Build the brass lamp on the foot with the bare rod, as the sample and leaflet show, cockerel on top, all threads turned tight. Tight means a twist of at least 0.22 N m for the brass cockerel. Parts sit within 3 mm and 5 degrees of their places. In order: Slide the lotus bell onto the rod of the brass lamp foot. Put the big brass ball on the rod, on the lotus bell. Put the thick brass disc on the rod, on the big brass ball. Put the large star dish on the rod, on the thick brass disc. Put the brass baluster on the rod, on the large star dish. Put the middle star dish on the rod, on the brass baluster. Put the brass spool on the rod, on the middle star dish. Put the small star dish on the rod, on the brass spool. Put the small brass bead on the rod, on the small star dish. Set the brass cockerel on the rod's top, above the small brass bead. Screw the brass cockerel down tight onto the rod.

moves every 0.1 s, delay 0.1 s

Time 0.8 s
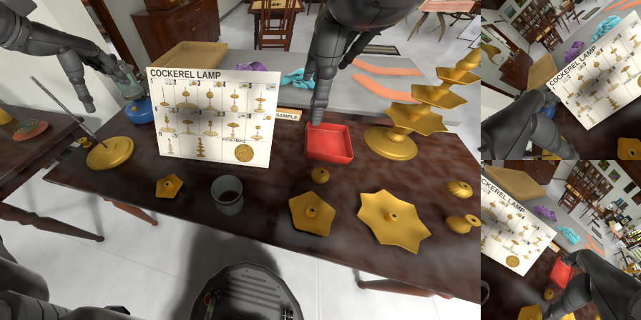C552 R527538308500600501520499598096t515488623i521606624m504606625r487607622l472604602e597513267 L422549337501600501479501402096t515512623i521394624m504394625r487393622l472396602e375556275

R502501501
L501501500500500501500
hold
hold
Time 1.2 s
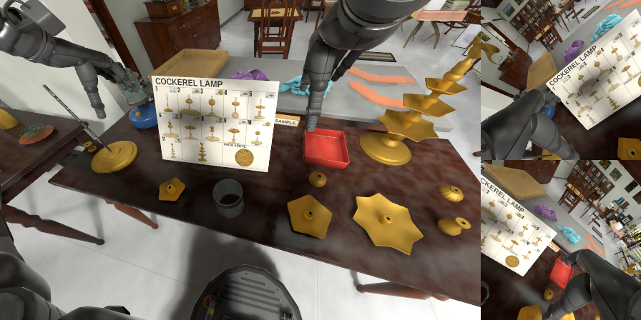C552 R528541310500600500521500598096t515488623i521606624m504606625r487607622l472604602e597517270 L422553339500600500479500402096t515512623i521394624m504394625r487393622l472396602e376559277

hold
R500498498 Lm500503500
Li498500500m500520498r500513502l500503502
Li496500500m500547483r500546492l502524507
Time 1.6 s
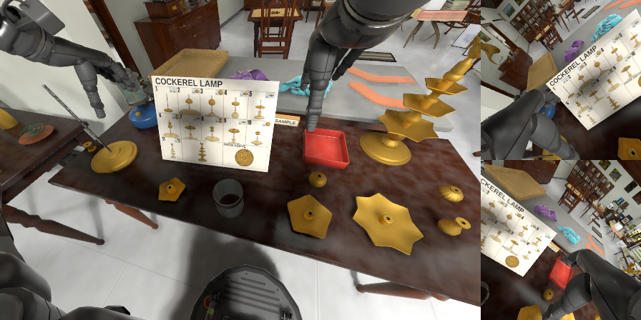C552 R528541310500600500521500598096t515488623i521606624m504606625r487607622l472604602e597517270 L422553339500600500479500402096t515512623i521394624m504396625r488393622l472396602e376559278

Li495500500m502555459r502561468l506556494
Lm502539454r503549450l507561465
Li498500500m502515468r502520455l504537454
Lr501504476l501509465
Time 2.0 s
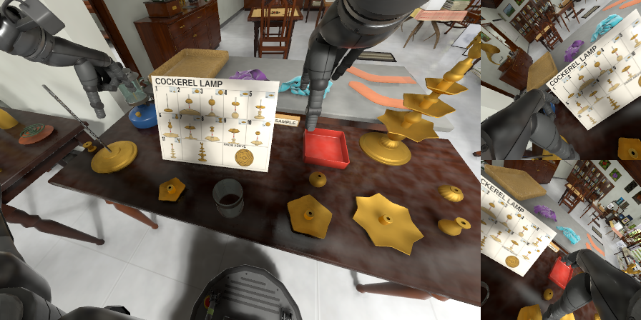C552 R528541310500600500521500598096t515488623i521606624m504606625r487607622l472604602e597517270 L422553339500600500479500402071t515512623i516396624m506455582r490459582l478460584e376559277

Lm500500496l500500488
Lr500500498l501500498
Rm500497500 Lr500500498l501500498
Ri498500500m500480498r500487501l500497502 Ll501500498
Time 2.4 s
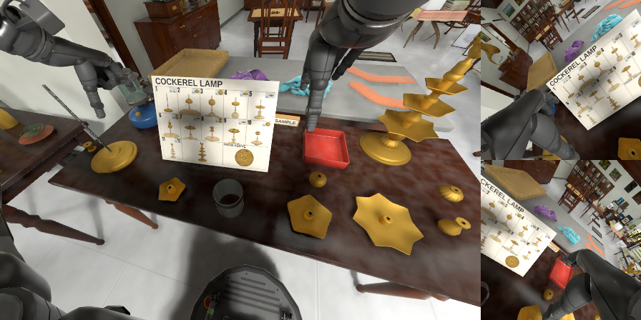C552 R528541310500600500521500598096t515488623i521606624m504606625r487607622l472604602e597516270 L422553339500600500479500402072t515512623i515394624m506456574r490460567l479462562e376559277

Ri496500500m501453483r500460494l502476507
Ri495500500m502445459r502439468l506444494 Ll500499499
Rm502461454r503450451l507439465
Ri498500500m501485468r502477453l504463454
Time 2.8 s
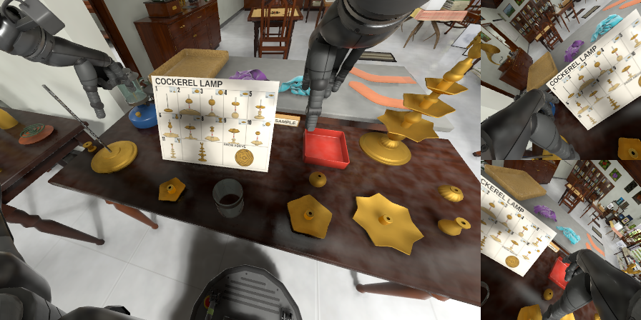C552 R528541310500600500521500598075t515488623i517605624m505551596r488552603l476560605e597516270 L422553339500600500479500402072t515512623i515394624m506456574r490460566l479461560e376559277

Rl501491465
Rm500500496r500500491l500500488
Rl501500498
R501491498l501500498e498492496
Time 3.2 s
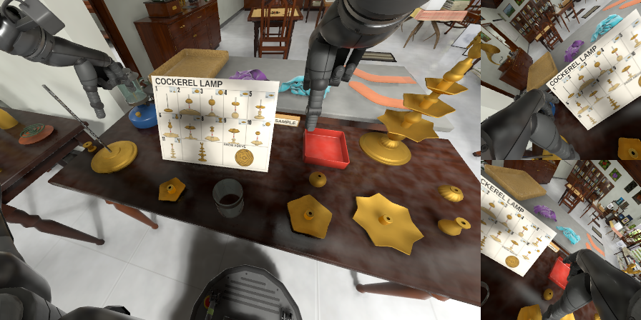C552 R528541310500600500521500598072t515488623i515605624m506544575r490540567l478538562e597516270 L422553339500600500479500402072t515512623i515394624m506456574r490460566l479461560e376559277

R501481498l500501497e498483490
R501474498e496476486
R501474499l500501499e496476485
R501482499e497483489
